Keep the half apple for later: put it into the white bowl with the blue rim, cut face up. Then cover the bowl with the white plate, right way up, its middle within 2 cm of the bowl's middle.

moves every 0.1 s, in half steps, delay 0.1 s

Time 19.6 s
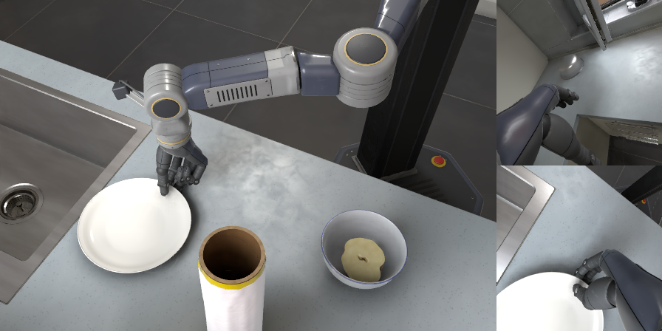C551 R459703396468582452546558568000t516550621i524561624m506562624r490540561l479540555e541635405 L643630400491599492484507599096t515512623i521394624m504394625r487393622l472396602e719601441

R502488503481500511500r500501497l500501498
R503484505477500516500
R504482507473500518500
R504482507472500519500t502519490r500501499l500501498
R503484505472500519500
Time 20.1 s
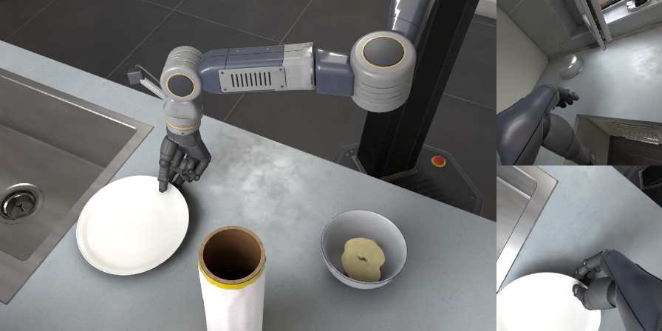C551 R459698396457563435535578552000t516549621i524561624m507561624r490541557l478541552e548634400 L643630400491599492484507599096t515512623i521394624m504394625r487393622l472396602e719601441

R503482505472500519500e517486490
R503482505472500519500t503521489r499501499
R505482504472500519500
R503482505472502519500t503523487m499489495r499501499
R504476507472502519500
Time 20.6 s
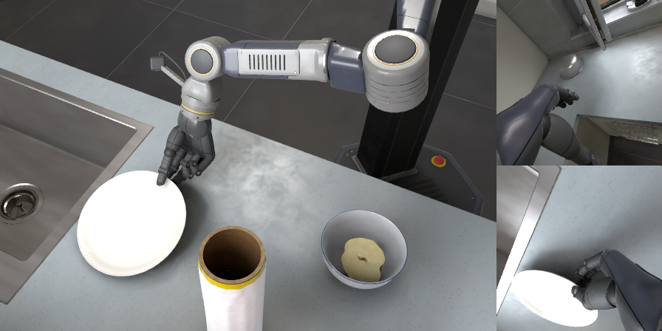C551 R460693396448536423520593529000t516546623i524560624m507560624r490542556l478541551e552631398 L643630400491599492484507599096t515512623i521394624m504394625r487393622l472396602e719601441

R506462510473500518500
R507448512473500518500
R507450512479500515500t502526486i498491497m499489496r500501500
R506460510486500511500
R504478507
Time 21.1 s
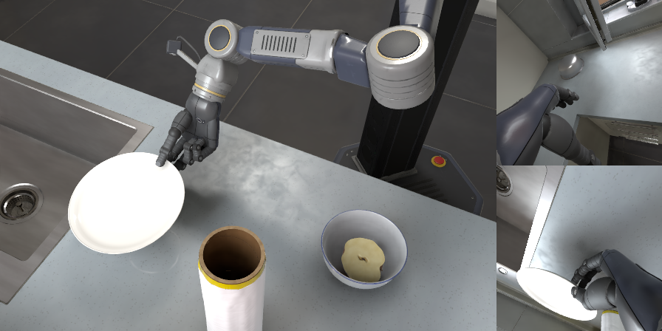C551 R461682399444513418507599510000t516545623i523560624m506560624r490543556l478541551e553628398 L643630400491599492484507599096t515512623i521394624m504394625r487393622l472396602e719601441

R502492503495500503500
R501496502
hold
hold
hold
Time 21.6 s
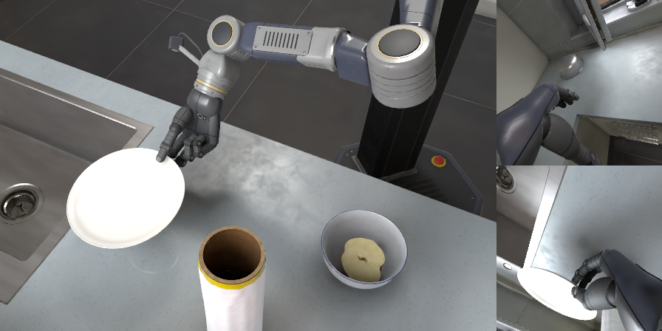C551 R461681399444511418506599509000t516545623i523560624m506560624r490543556l478541551e553628398 L643630400491599492484507599096t515512623i521394624m504394625r487393622l472396602e719601441

R502496503
hold
R502496503
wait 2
R519496500497496502500e508496498
R539494495496492505500e519494493
R560492492496486505500
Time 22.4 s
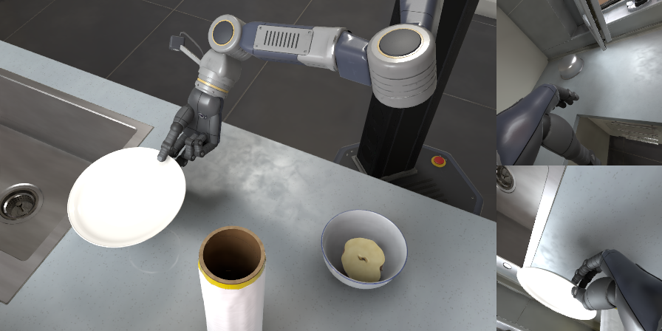C551 R464681398445510417506599509000t516545623i523560624m506560624r490543556l478541551e555627397 L643629400491599492484507599096t515512623i521394624m504394625r487393622l472396602e719600441

R578490491496482505500
R588490487496482505500
R588492487496482505500t503527485m500490496
R589492489496480505500
R589492489494480506500e551494493
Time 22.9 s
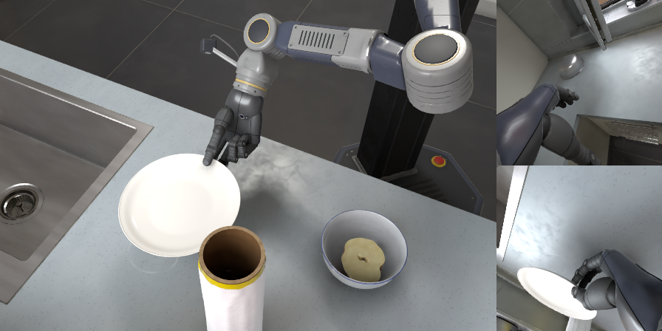C551 R486679395459507409501600507000t516546623i523560624m506561624r490543556l478541551e569628394 L643630400491599492484507599096t515512623i521394624m504394625r487393622l472396602e719601441

R588490487494480506500e555496495
R588490487495480503500e556498497
R589492489496480505500
R588490487494480506500
R588490487495480503500
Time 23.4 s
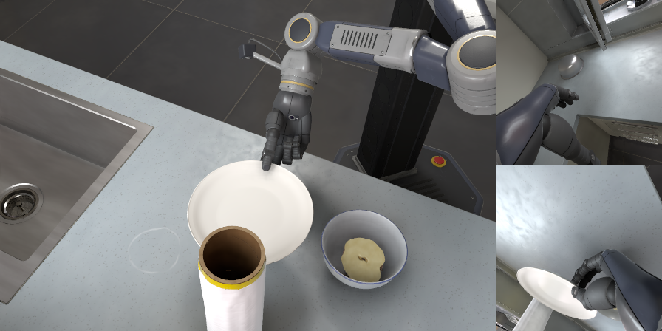C551 R511677391476503403496600504000t516546623i523560624m506561624r490543556l478541551e586627393 L643630400491599492484507599096t515512623i521394624m504394625r487393622l472396602e719601441

R588492487495482503500
R586492488496482505500
R586494488496482505500
R582498489495486503500
R576502490497492502500
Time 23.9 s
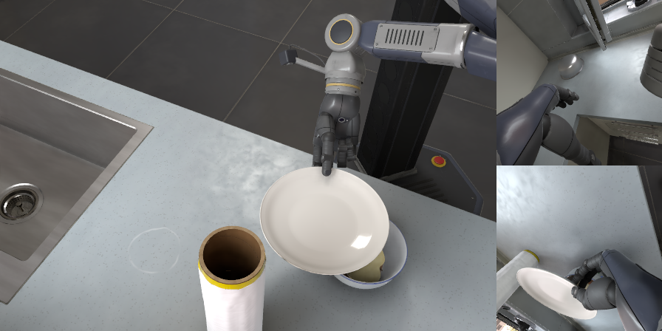C551 R533676387491501400493600502000t516546623i523560624m506561624r490543556l478541551e601625396 L643630400491599492484507599096t515512623i521394624m504394625r487393622l472396602e719601441

R560504492498496501500
R544504495497498499500e543472518
R522500498
R507498500
hold
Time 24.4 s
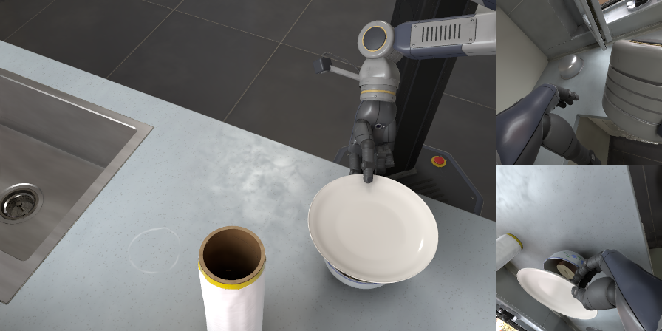C551 R548677385495500400492600501000t516546623i523560624m506561624r490543556l478541551e615619402 L643630400491599492484507599096t515512623i521394624m504394625r487393622l472396602e719601441

R499498503
R499500503
R499508503497500499500
R498520501
R498528501499500498500
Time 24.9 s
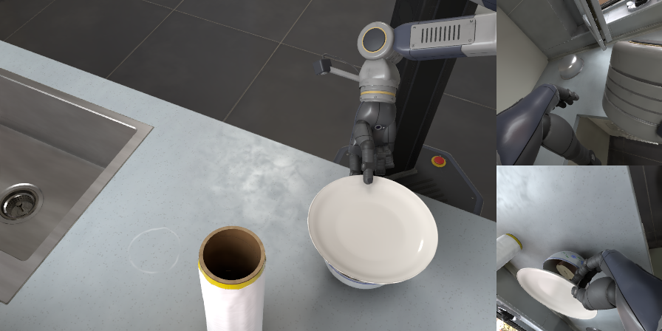C551 R547679385495500400493600500000t516546623i523560624m506561624r490543556l478541551e614621402 L643630400491599492484507599096t515512623i521394624m504394625r487393622l472396602e719601441

R498530501499500498500t502528484i499492497
R499528503
R499522503497500499500
R501514502
R501508502
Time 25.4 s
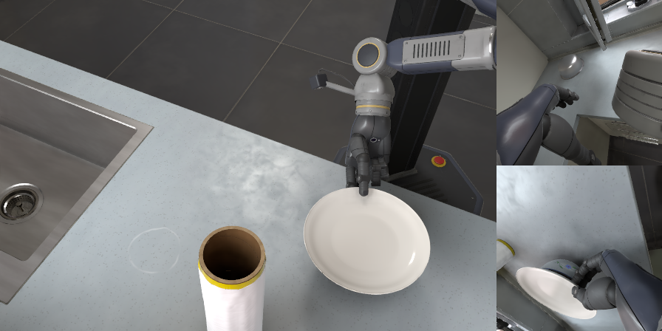C551 R547687384496500400494600501000t516546623i523561624m506561624r490543556l478541551e612625401 L643630400491599492484507599096t515512623i521394624m504394625r487393622l472396602e719601441

hold
hold
R501498502
hold
hold
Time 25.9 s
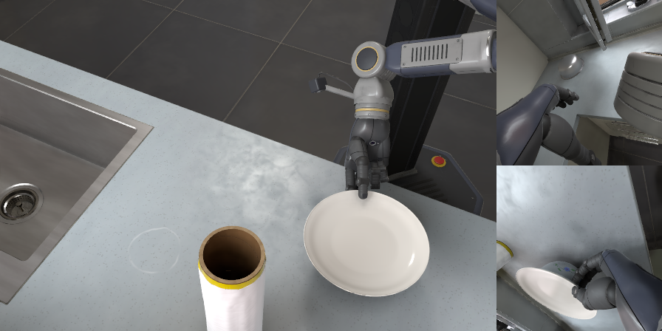C551 R547688384495500400494600501000t516546623i523561624m506561624r490543556l478541551e612626401 L643630400491599492484507599096t515512623i521394624m504394625r487393622l472396602e719601441

hold
R500500504500500500500t501514493i500496499m500495498
Rt500499500i500499500m500499500
R500498504t500499500i500502500m500502500
R500498504t500498500i500503500m500504500
